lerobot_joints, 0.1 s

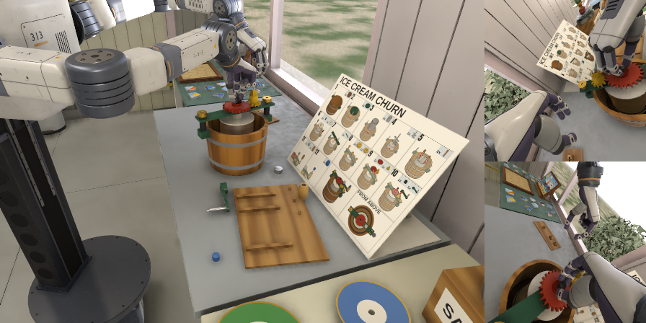R joints 87 10 -85 78 90 -53 -4, 569 140 992, 1 6 -100, 32 95 6, 11, tips 15 34 125, 24 61 126, 7 60 126, -10 41 65, -22 40 59. L joints 108 66 -107 99 91 -51 10, 591 319 1012, 0 0 -100, -91 41 0, 34, tips 15 -22 124, 24 -71 125, 6 -71 126, -10 -40 66, -22 -39 59. Torso joints 674. Base. Camera 724 -758 1341, -13 84 -53, 99 15 0
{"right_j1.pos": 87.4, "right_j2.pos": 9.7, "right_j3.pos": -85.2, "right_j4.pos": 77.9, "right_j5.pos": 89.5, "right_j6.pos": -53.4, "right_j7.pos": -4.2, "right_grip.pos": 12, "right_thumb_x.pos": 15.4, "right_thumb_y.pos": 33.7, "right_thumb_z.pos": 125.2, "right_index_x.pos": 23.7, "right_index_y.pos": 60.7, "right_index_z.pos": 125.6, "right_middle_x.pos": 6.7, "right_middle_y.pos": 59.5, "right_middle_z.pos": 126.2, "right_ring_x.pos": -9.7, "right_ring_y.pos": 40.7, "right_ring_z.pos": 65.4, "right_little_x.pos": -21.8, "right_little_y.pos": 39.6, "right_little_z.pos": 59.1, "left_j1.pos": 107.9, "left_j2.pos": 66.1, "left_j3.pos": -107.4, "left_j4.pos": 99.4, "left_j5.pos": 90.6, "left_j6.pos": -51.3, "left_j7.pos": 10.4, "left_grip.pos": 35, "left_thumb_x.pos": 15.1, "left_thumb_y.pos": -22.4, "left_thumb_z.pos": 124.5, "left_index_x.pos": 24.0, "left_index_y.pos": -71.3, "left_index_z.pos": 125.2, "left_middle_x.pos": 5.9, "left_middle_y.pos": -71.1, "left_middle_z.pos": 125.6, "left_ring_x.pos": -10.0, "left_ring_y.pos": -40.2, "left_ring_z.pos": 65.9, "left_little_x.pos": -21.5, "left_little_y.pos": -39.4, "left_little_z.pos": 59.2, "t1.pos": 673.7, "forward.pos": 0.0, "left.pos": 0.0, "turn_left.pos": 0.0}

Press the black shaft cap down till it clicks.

{"right_j1.pos": 87.4, "right_j2.pos": 9.7, "right_j3.pos": -85.2, "right_j4.pos": 77.9, "right_j5.pos": 89.5, "right_j6.pos": -53.4, "right_j7.pos": -4.2, "right_grip.pos": 0, "right_thumb_x.pos": 15.4, "right_thumb_y.pos": 37.7, "right_thumb_z.pos": 124.2, "right_index_x.pos": 23.7, "right_index_y.pos": 59.7, "right_index_z.pos": 125.6, "right_middle_x.pos": 6.7, "right_middle_y.pos": 57.5, "right_middle_z.pos": 125.2, "right_ring_x.pos": -9.7, "right_ring_y.pos": 40.7, "right_ring_z.pos": 65.0, "right_little_x.pos": -21.4, "right_little_y.pos": 39.6, "right_little_z.pos": 58.6, "left_j1.pos": 107.9, "left_j2.pos": 66.1, "left_j3.pos": -107.4, "left_j4.pos": 99.3, "left_j5.pos": 90.6, "left_j6.pos": -51.3, "left_j7.pos": 10.4, "left_grip.pos": 36, "left_thumb_x.pos": 15.2, "left_thumb_y.pos": -22.1, "left_thumb_z.pos": 124.5, "left_index_x.pos": 23.9, "left_index_y.pos": -71.5, "left_index_z.pos": 125.2, "left_middle_x.pos": 5.9, "left_middle_y.pos": -71.3, "left_middle_z.pos": 125.7, "left_ring_x.pos": -10.0, "left_ring_y.pos": -40.2, "left_ring_z.pos": 65.6, "left_little_x.pos": -21.0, "left_little_y.pos": -39.5, "left_little_z.pos": 58.7, "t1.pos": 673.6, "forward.pos": 0.0, "left.pos": -0.1, "turn_left.pos": 0.0}
